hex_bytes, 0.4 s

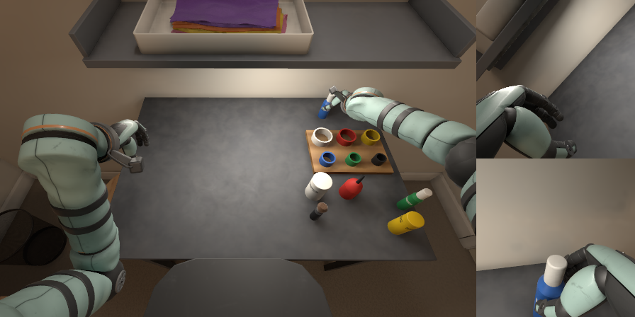R 319 564 572, -42 84 35, 65 0 76, 27, tips 12 18 104, 18 57 106, 3 58 105. L -214 403 269, 0 100 7, -1 7 -100, 29, tips 13 -19 104, 18 -60 105, 3 -60 105. Base. Head 0 52. Camera 623, 0 85 52, 100 0 0

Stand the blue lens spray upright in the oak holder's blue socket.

8377DA77D800800800DA5800800800800800800800800800800800800800800800A49800800800800800800800800800800800800800800
